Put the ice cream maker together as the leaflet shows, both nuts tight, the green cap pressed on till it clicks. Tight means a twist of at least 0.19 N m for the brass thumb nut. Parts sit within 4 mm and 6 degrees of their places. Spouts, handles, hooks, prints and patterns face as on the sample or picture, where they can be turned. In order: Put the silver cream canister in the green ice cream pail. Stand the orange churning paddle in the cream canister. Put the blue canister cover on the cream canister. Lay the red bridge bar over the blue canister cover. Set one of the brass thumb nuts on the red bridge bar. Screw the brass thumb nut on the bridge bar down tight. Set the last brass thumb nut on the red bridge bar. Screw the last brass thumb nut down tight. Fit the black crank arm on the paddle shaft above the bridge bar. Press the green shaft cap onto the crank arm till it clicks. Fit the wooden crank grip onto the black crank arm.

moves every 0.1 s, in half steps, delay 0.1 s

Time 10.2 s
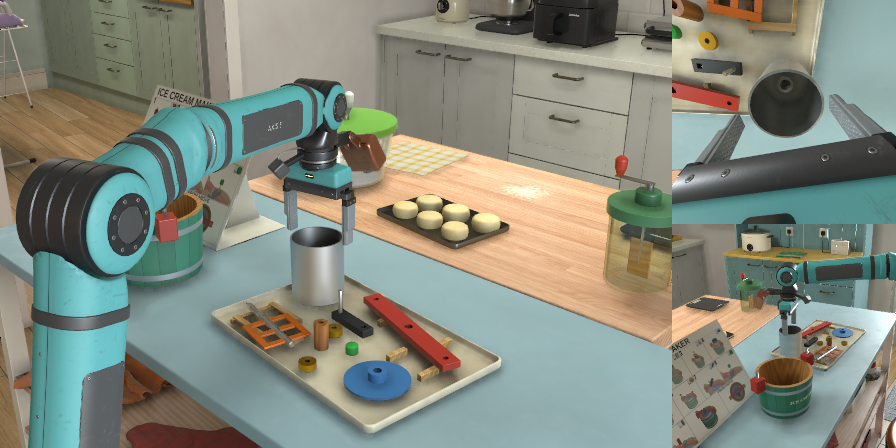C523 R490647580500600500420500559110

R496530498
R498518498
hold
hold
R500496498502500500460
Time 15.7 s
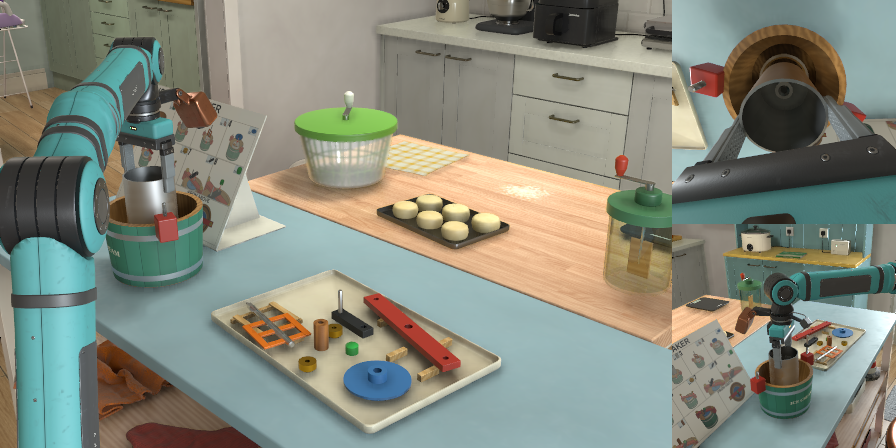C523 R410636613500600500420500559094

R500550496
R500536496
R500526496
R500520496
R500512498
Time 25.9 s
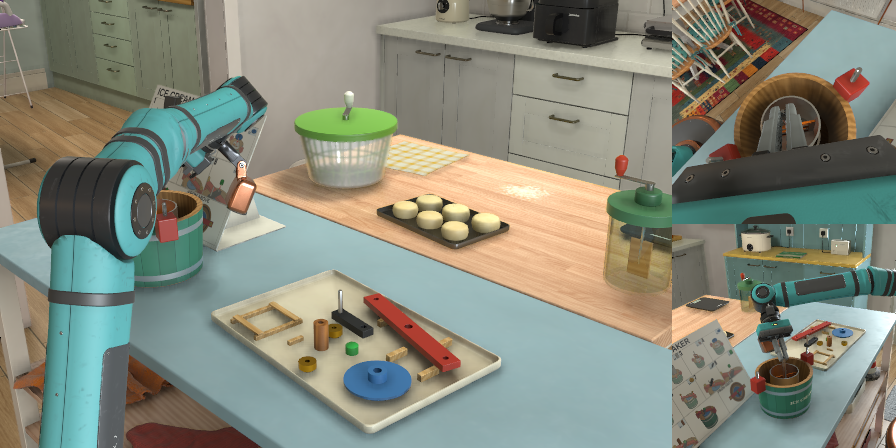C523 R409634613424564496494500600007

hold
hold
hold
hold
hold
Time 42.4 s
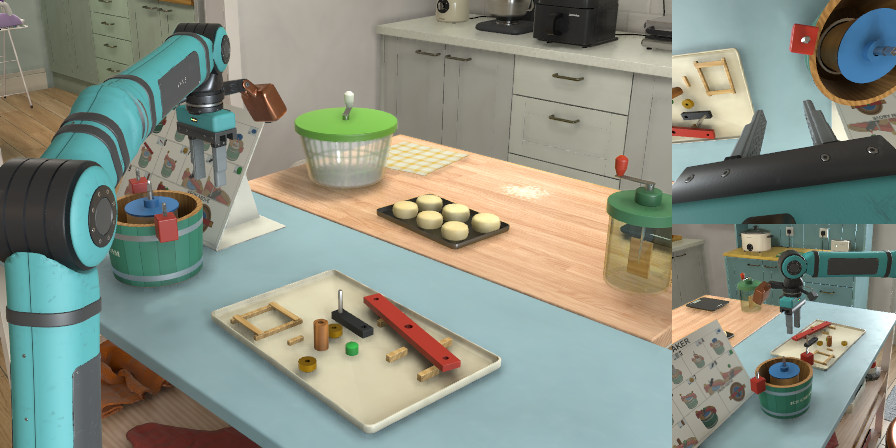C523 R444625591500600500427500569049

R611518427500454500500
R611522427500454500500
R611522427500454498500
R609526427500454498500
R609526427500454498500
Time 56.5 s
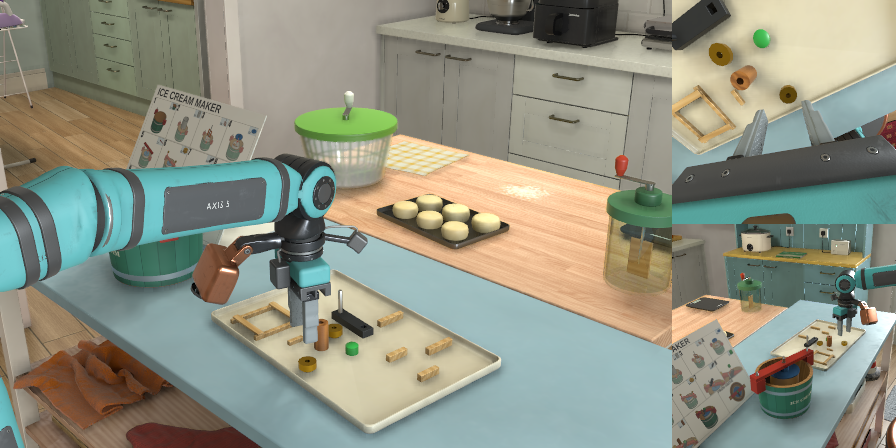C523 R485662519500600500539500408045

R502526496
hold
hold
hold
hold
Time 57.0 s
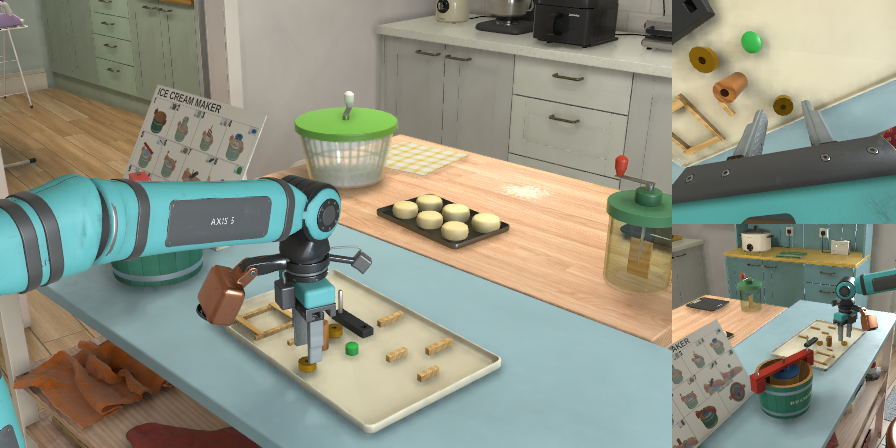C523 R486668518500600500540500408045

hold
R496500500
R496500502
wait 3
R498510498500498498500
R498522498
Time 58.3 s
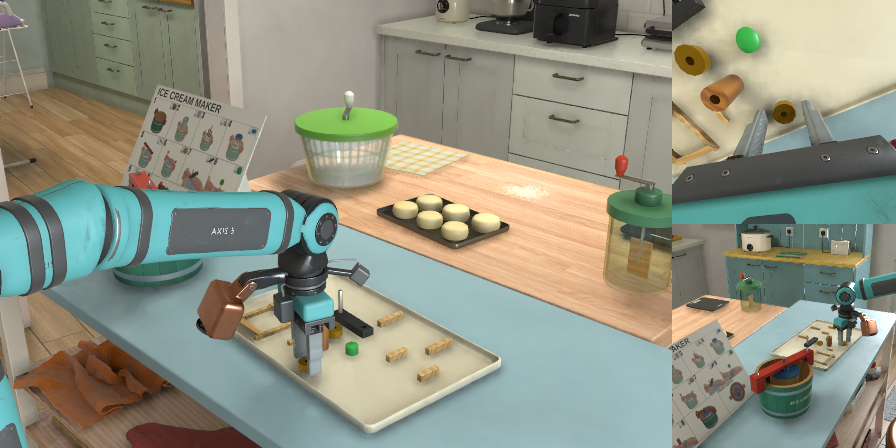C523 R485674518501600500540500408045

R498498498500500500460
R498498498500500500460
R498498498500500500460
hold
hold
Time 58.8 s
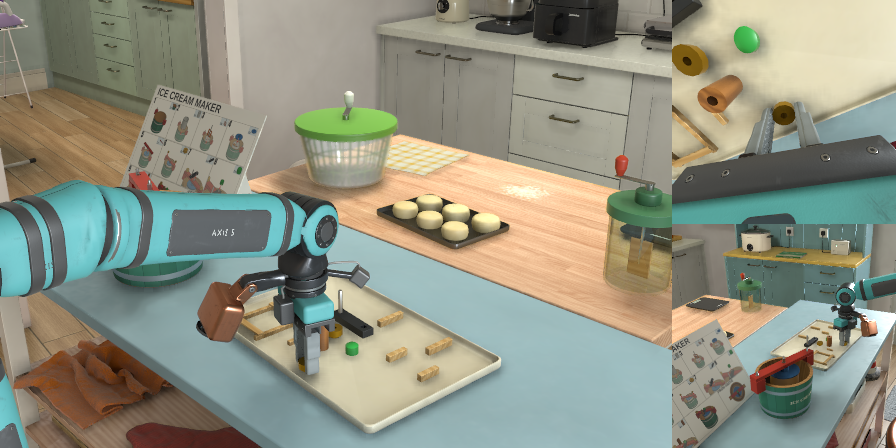C523 R485674518500600500540500408027

hold
R500488500
R500476500
R498452500
R494430504500498500500
R481406519500492500500
R465394538500484500500
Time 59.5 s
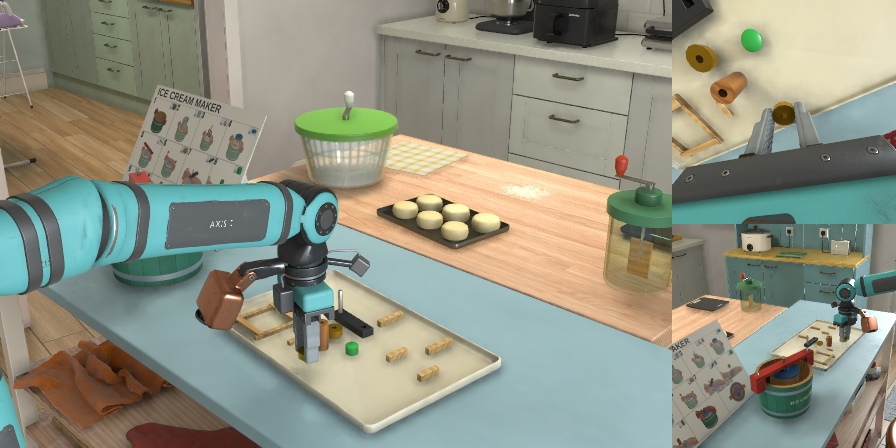C523 R485668518500600500540500409027

R448394557500476500500
R435402570500470500500
R427414577500466500500
R422422583500466500500
R418430589500466502500
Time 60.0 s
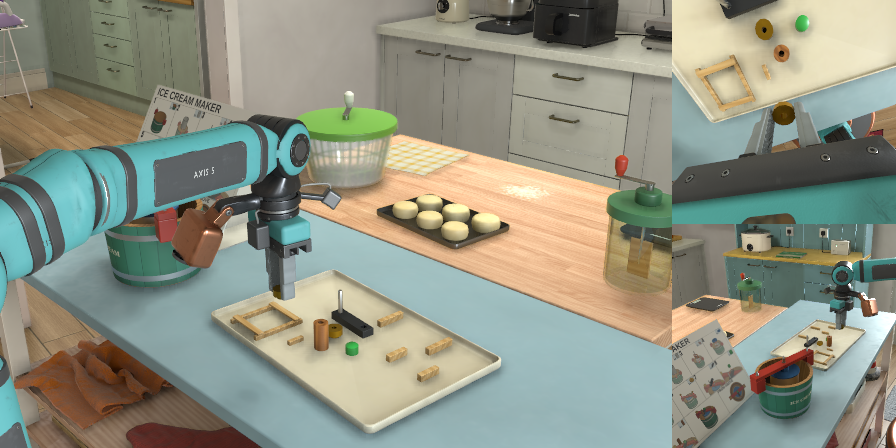C523 R475646530501600499556499417027

R416436590502466502500
R413442592502466502500
R413446594502466500500
R411452596500466500500
R411456598500466502500
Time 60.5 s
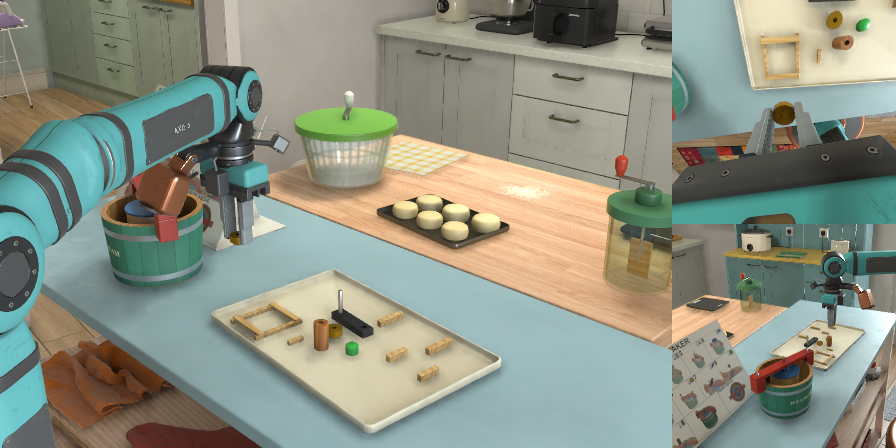C523 R457633550501600500575499434027

R409462598500466502500
R409464598502466502500
R407472600502466500500
R409478598502468500500
R415490592500472502500
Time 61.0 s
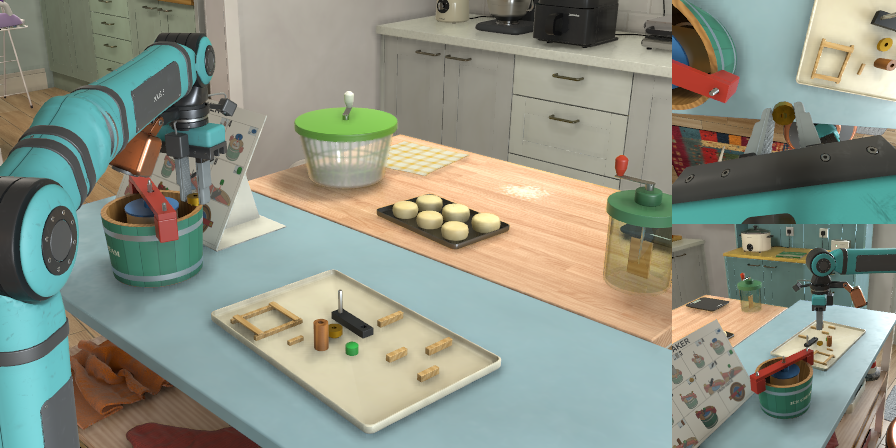C523 R437624571501600500589499455027

R426502579500478502500
R446518558502486502500
R463530538
R481528517
R494522506
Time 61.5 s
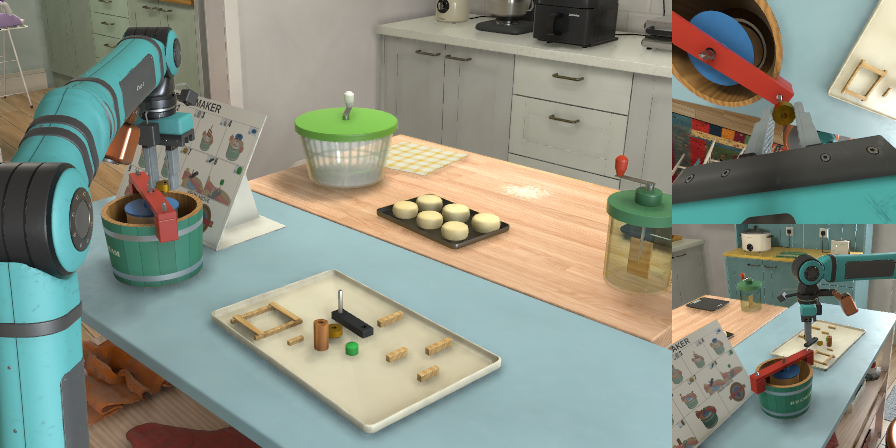C523 R422626588500600500595500469027

R500512498500500500500
hold
R500498496
hold
hold
hold
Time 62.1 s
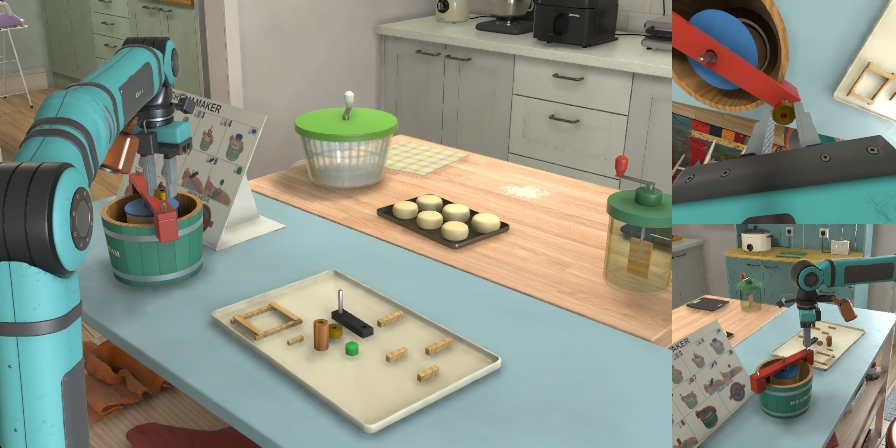C523 R421629589500600500595500469027

hold
R502496496
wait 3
R500504496
R500510496
R500514496
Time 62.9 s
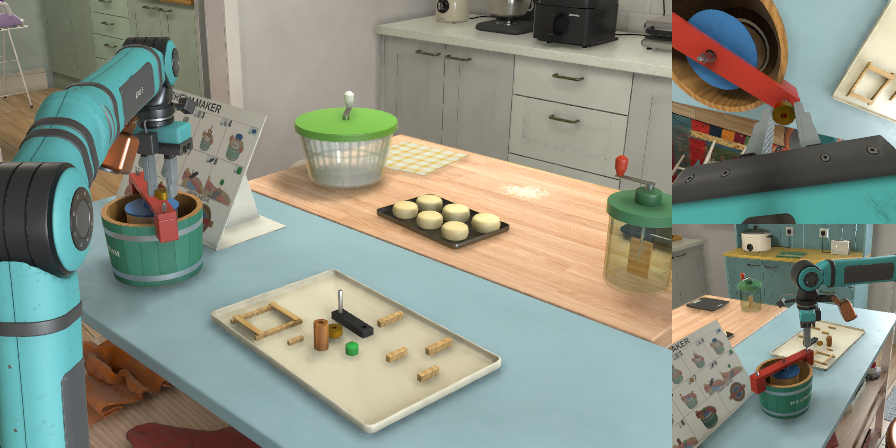C523 R421630589500600500595500469027

R500516496
R502516496
R502516496
hold
R500502496
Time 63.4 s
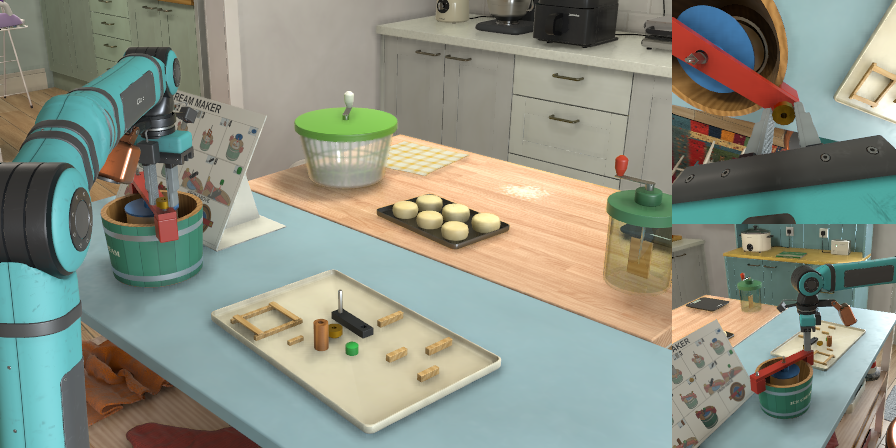C523 R422634588500600500595500469027

R500500496
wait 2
R500500496500524500507
R500500496500552500500
R500500496500588500500
R500500496500612500500
R502500498500628500500
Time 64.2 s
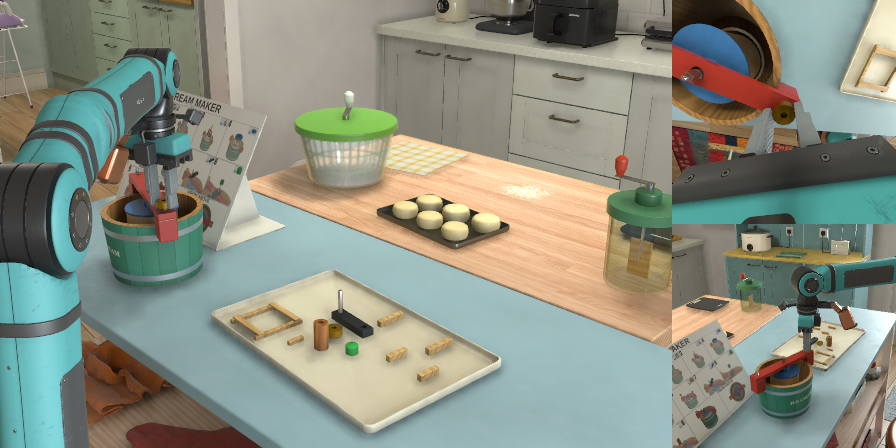C523 R421634588500600500584500446027

R502500498500634500500
R502500496500634500500
R502500496500634500500
R502500496500634500500
R502500496500634500500
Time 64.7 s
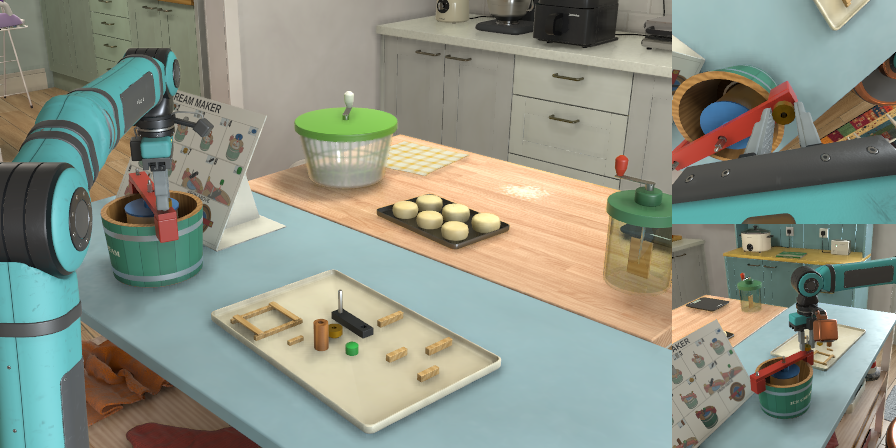C523 R421634589500600500503500400027

R502500496500634500500
R502500496500636498500
R502500494500636498500
R502500494500634498500
R502500494500634500500
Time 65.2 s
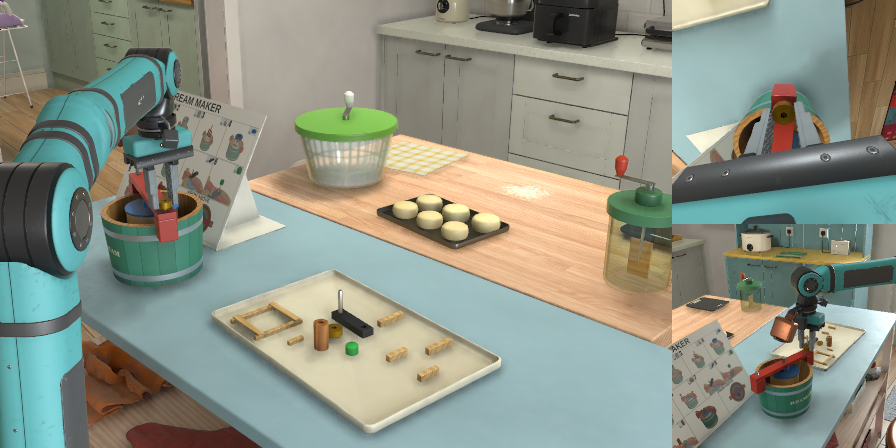C523 R421634589500600500417500445027

R500500494500634500500
R500500494498634500500
R500500494498634498500
R500500494498634500500
R500500494498636500500
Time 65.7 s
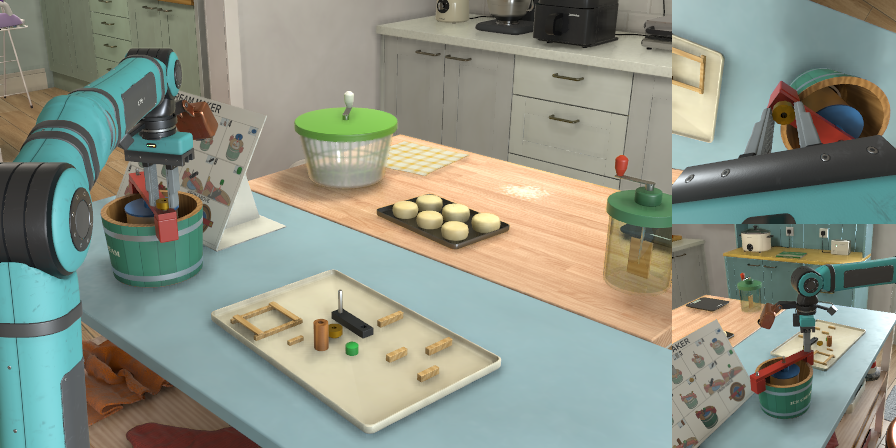C523 R422634589499600500408499540027

R500500494498636500500
R500500496498634500500
R500500496498634500500
R500500496498634500500
R500500496498634500500
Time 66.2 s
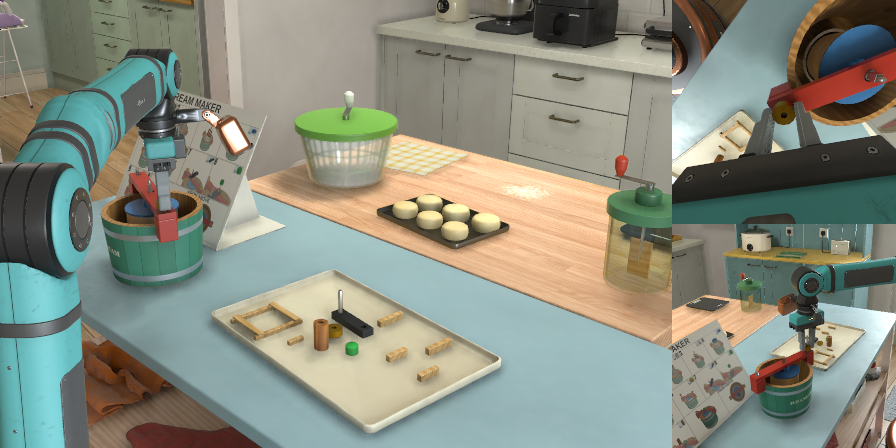C523 R422634589500600501485499599027

R500500496498634500500
R500500496498634500500
R500500496500634500500
R500500496500622502500
R500500498500602502500
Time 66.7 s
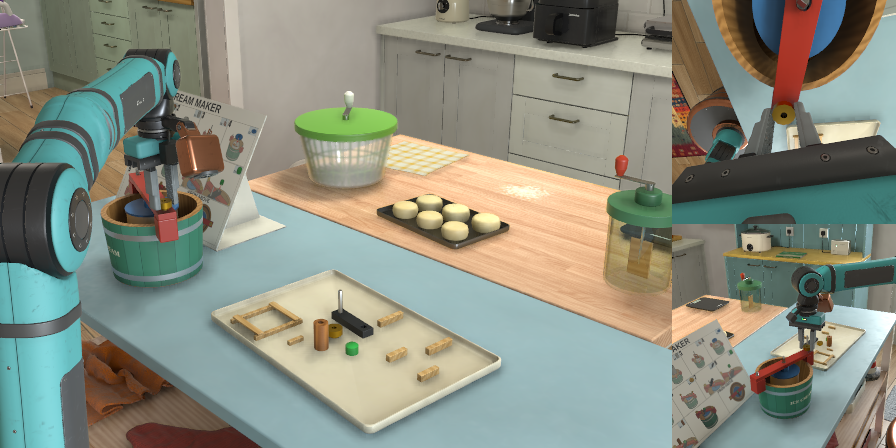C523 R422634588501600500576499565027

R500500498500570502500
hold
R500500498500514500500
hold
hold
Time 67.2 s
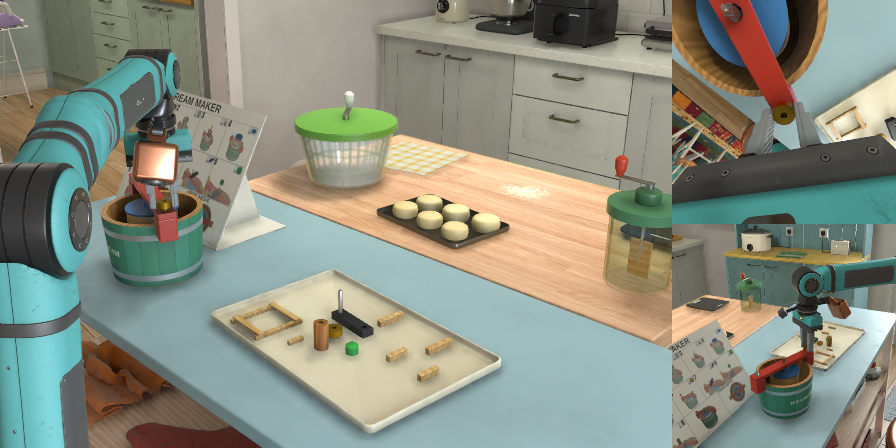C523 R422634588500600500598500522027

R500500498500500500510
hold
hold
R500496496500486500500
R500496496500462500500
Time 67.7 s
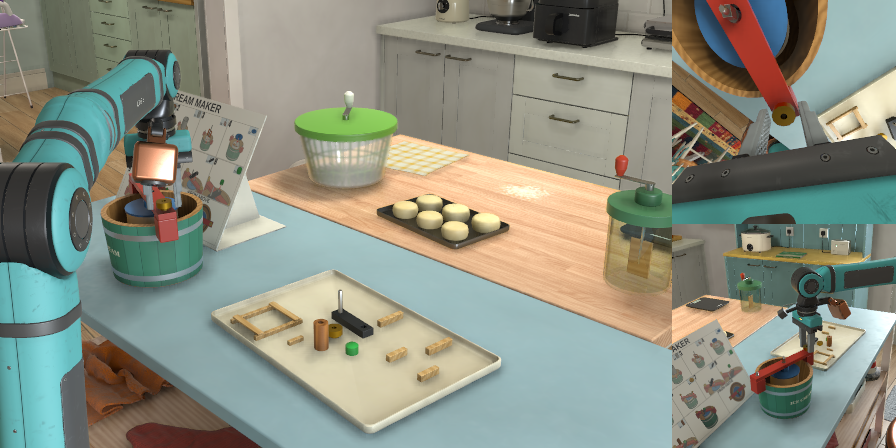C523 R422635589500600500598500521037

R500496496500428502500
R500498498500396500500
R500496498500378500500
R500496498500368500500
R500496496500368500500
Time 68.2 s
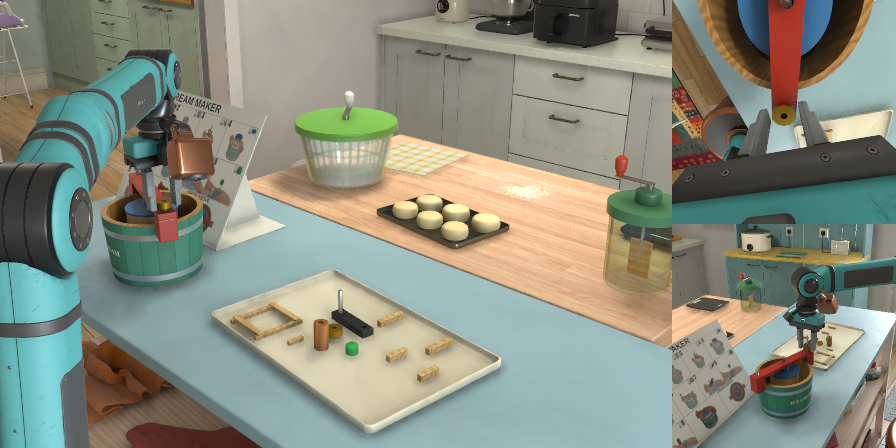C523 R422635588500600500572500569037

R500498496500366500500
R500496496502368500500
R500496496502368500500
R500496498502368500500
R500498498500366500500
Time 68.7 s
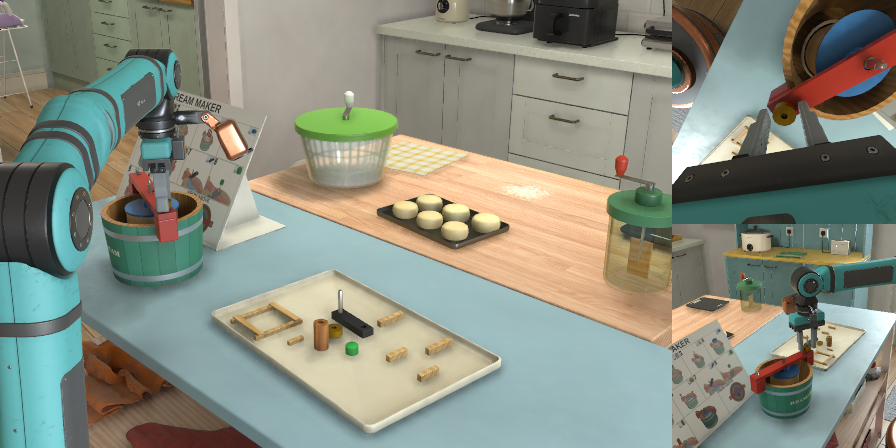C523 R422634588500600500480500598037

R500498498500366500500
R502496496500366500500
R502496496502368500500
R500496496502368502500
R500496498500368502500
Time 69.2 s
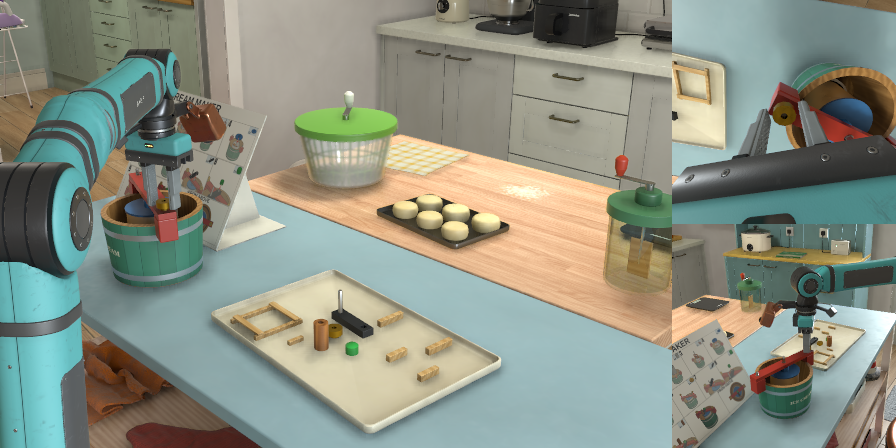C523 R422634588500600499406501535037

R500496498500368500500
R500496498500368500500
R500498496500366502500
R500498496500366502500
R502498498500366502500
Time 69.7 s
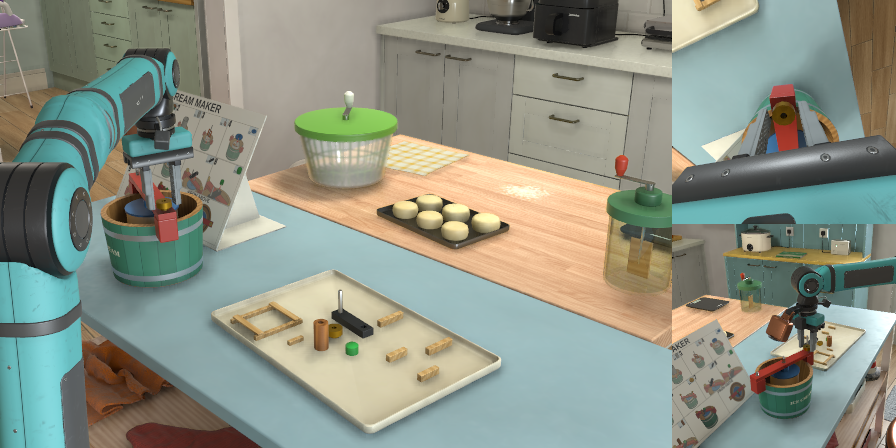C523 R421634588501600500420500440037

R500496498500368500500
R500496498500368500500
R500496496500368500500
R500496496500368502500
R500496496500368500500
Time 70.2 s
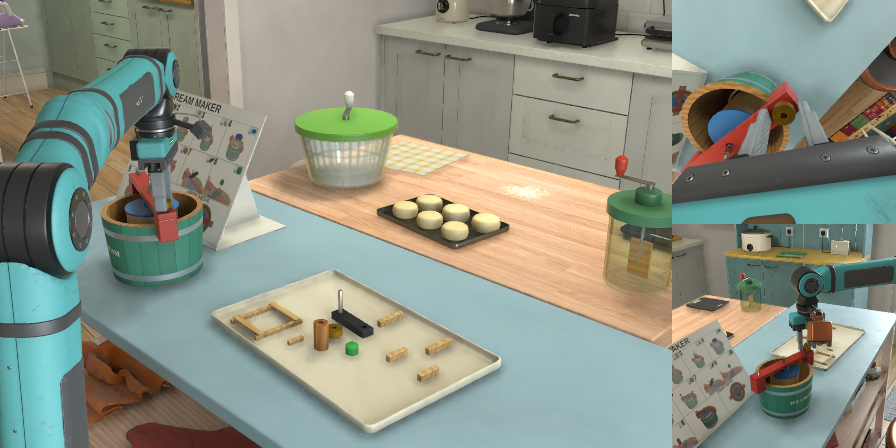C523 R421634588500600500508500400037

R500498498500368500500
R500498498500372500500
R500498498498390500500
R500496498498418500487
R500496498500452500500
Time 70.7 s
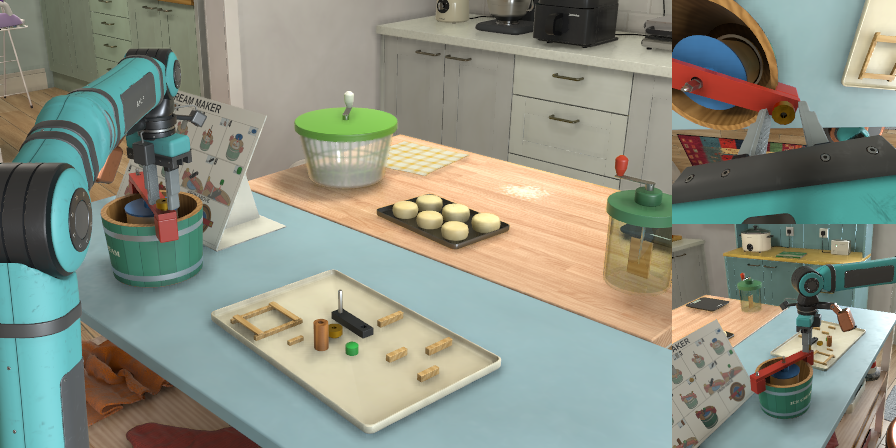C523 R422634588500600500587500450037

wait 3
R500496496500500500496
hold
hold
R500496496500526500500
R500496496500554500500
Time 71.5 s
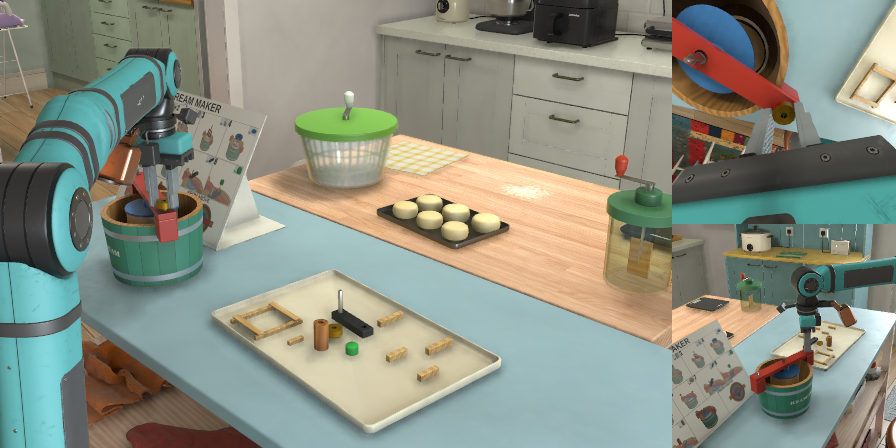C523 R422634588500600500595500469027

R500496496500590500500
R500496496500612500500
R500496496500626500500
R502498496500632500500
R502498496500632500500
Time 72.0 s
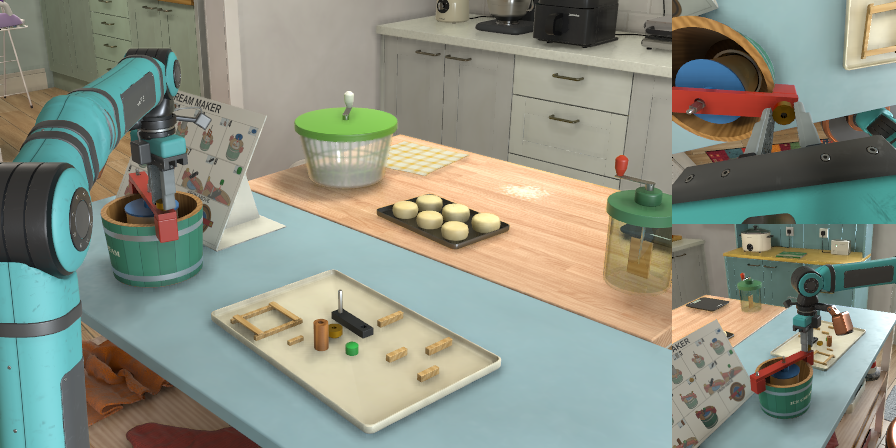C523 R421634588500600500558500419027

R502498496500634500500
R502498496500634500500
R500498496500634500500
R500498496500634500500
R500498496500634500500
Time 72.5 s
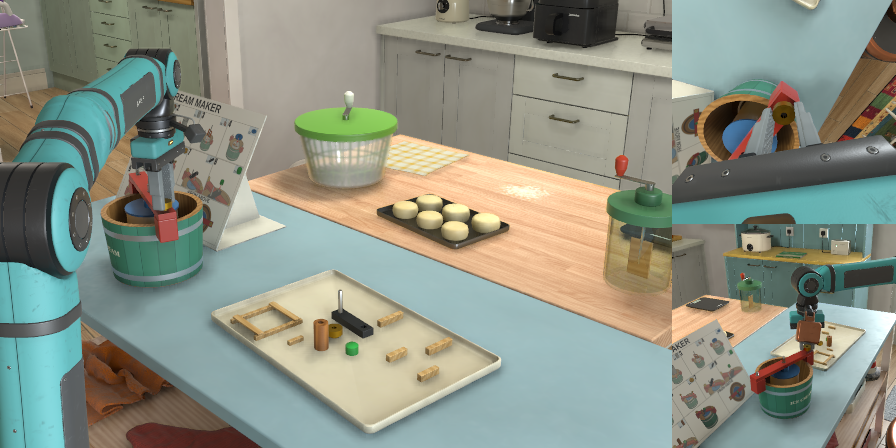C523 R421634589500600500462500407027

R500498496500634500500
R500498496500632500500
R500498496500632500500
R500498496500634500500
R500498496500634500500
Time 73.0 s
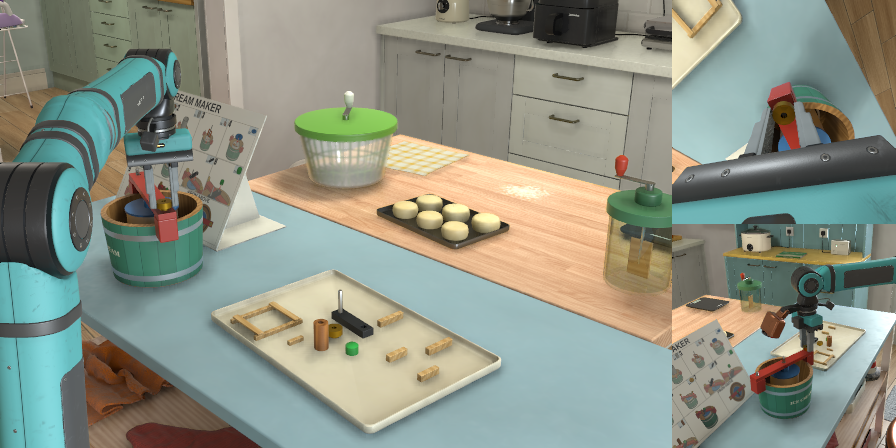C523 R422634589500600500402500482027

R500498496500634500500
R500498496500632500500
R500498496500634500500
R500498496500634500500
R500498496500634500500
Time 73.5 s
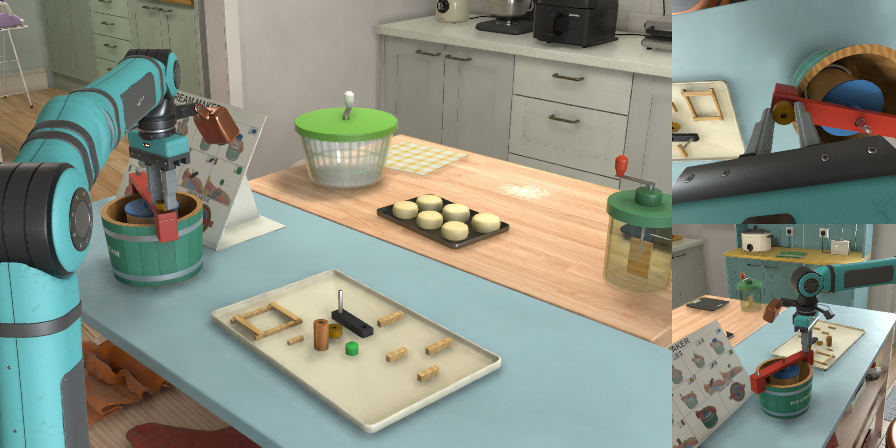C523 R422634589500600500432500574027

R500498496500634500500
R500498496500632500500
R500498496500632500500
R500498496500632500500
R500498496500634500500
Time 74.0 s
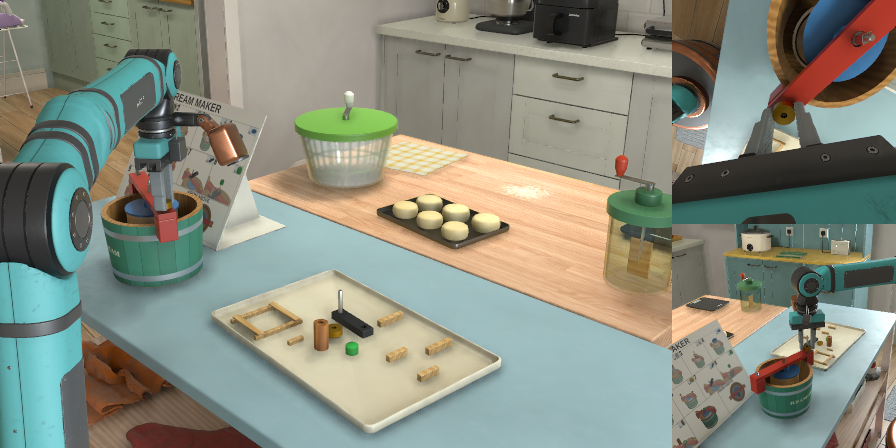C523 R422634589500600500526500597027

R500498496500634500500
R500498496500620500500
R500498496500600500500
R500498496500568500500
R500498496500536500500
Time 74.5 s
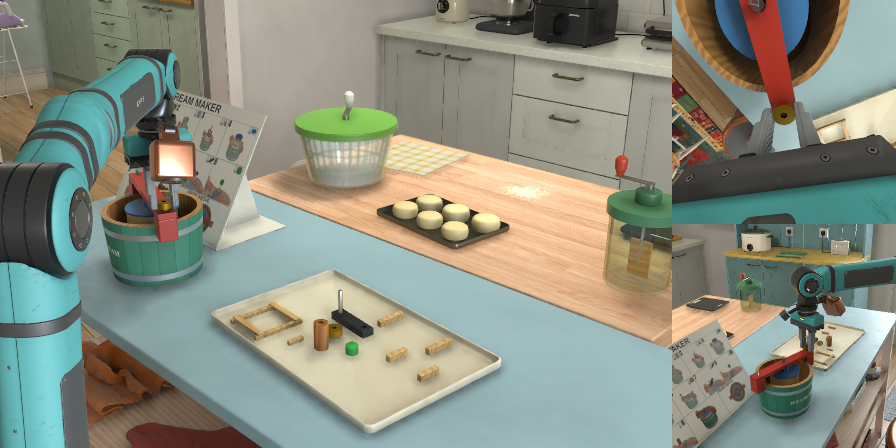C523 R422634588500600500593500536027

hold
hold
hold
R500498496500500500510
hold
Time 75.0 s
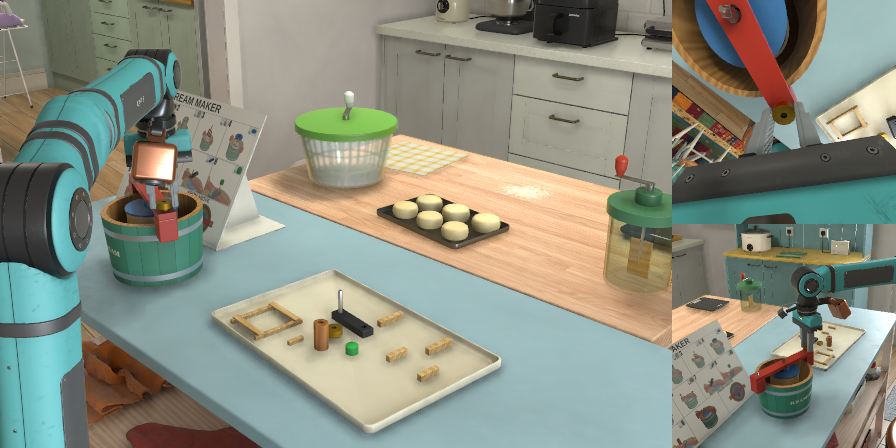C523 R422634588500600500598500520027

hold
hold
R500496498500494500500
R500496498500472500500
R500496498500444500500
R500498498500410500500
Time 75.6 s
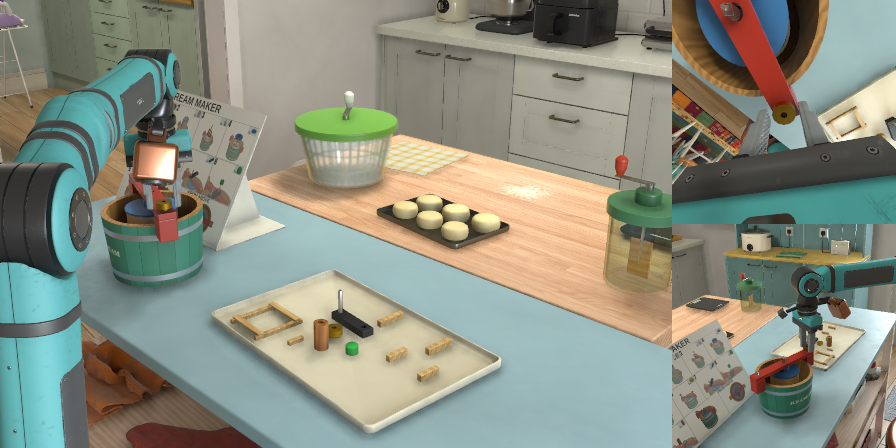C523 R422634588500600500597500525037

R500498498500386500500
R500498496500372500500
R500496496500368500500
R500496496500368500500
R500496498500368500500
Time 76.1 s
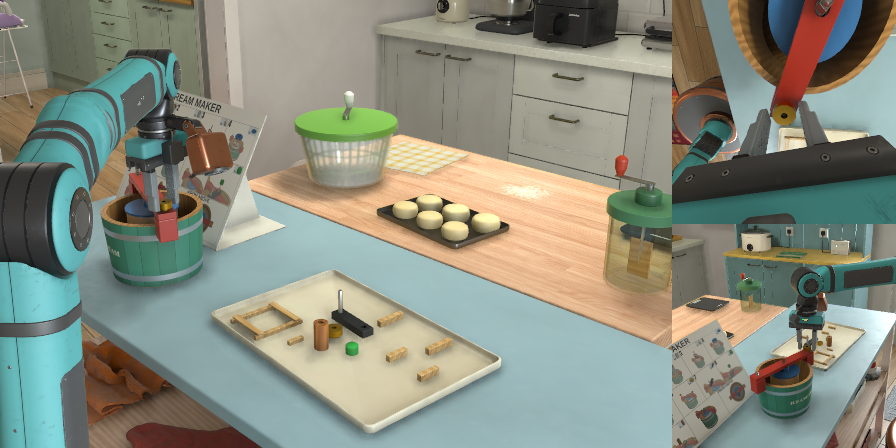C523 R421635588500600500548500588037

R500498498502368500500
R502498496502366500500
R502496496502366500500
R500496496500366500500
R500496498500368500500
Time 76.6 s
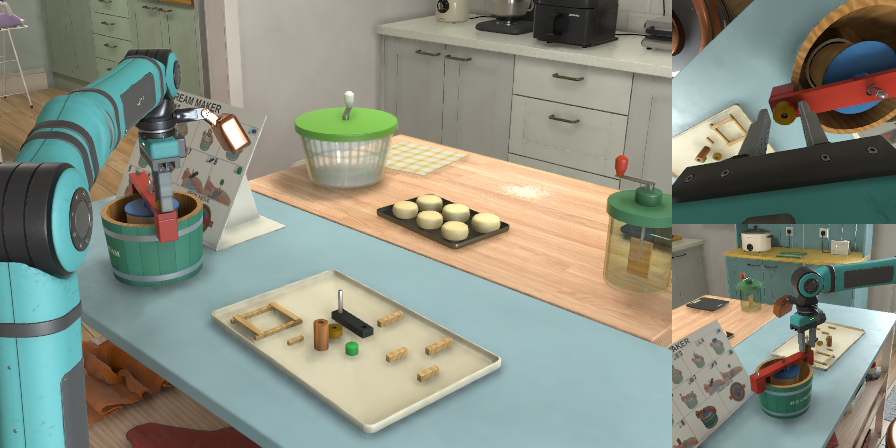C523 R422635588500600500452500588037

R500498498500368500500
R500498496500368502500
R500498496500366502500
R500496496500366502500
R500496498502366502500
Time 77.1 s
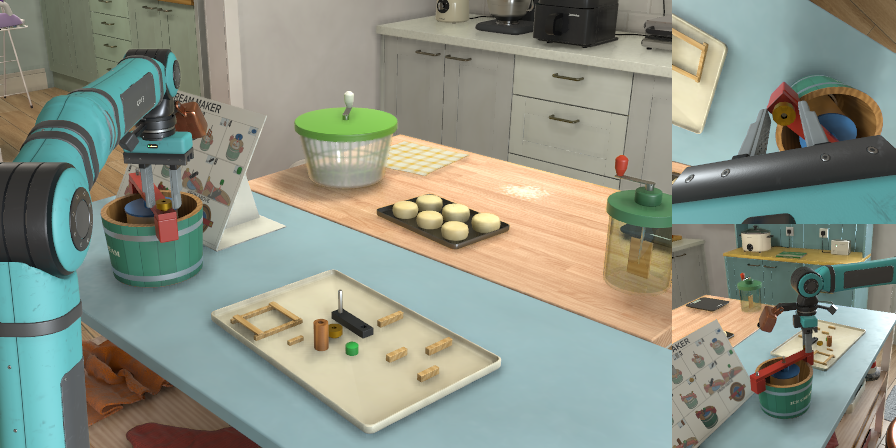C523 R421635588500600499400500506037

R500496498502368502500
R502498498500368500500
R502498498500368500500
R500498498500368500500
R500496496500366502500
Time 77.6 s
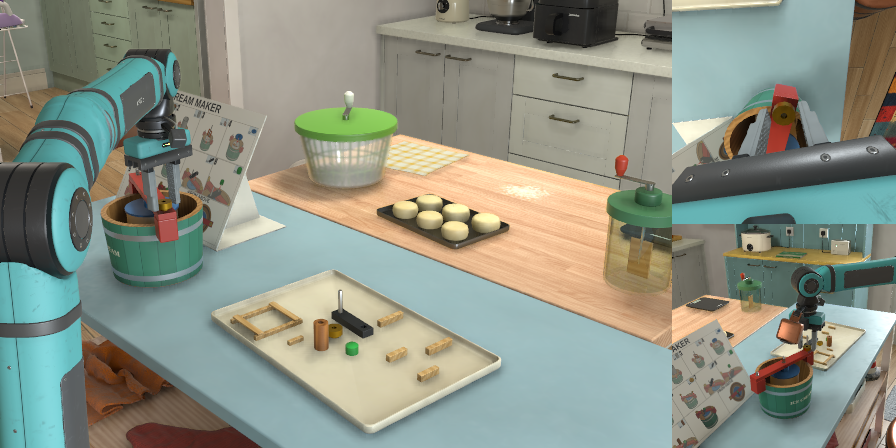C523 R422635588501600500441500419037

R500496496500366500500
R500496496500366500500
R500498498500368500500
R500498498498368500500
R500498498498368500500
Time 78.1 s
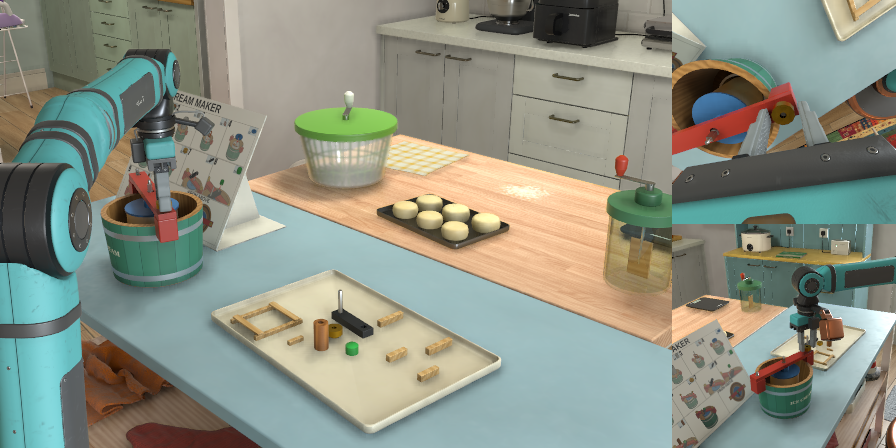C523 R422634588500600501538500407037

R500498498500382500500
R500496496500402500487
R500496496500436500500
R500496498500466500500
R500498498
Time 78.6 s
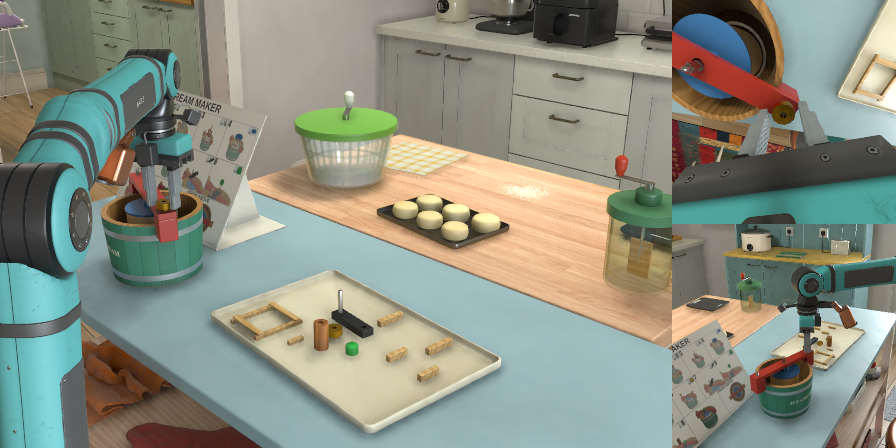C523 R422634588500600500594500465037

hold
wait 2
R500498498500502500496
hold
hold
R500498498500528500500
